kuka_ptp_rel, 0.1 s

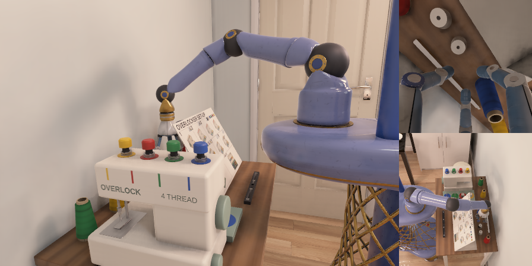R joints 32 69 41 77 -51 53 -91, 610 -77 99, -1 0 -100, -38 92 0, 42, tips 0 -29 147, 25 14 147, -25 15 147. Torso joints 594. Base. Camera 161 794 414, 33 -92 -23, -94 -33 -4

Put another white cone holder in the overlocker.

PTP_REL {A1 0.93, A2 1.03, A3 -0.60, A4 -0.10, A5 -0.56, A6 -1.20, A7 -1.13}
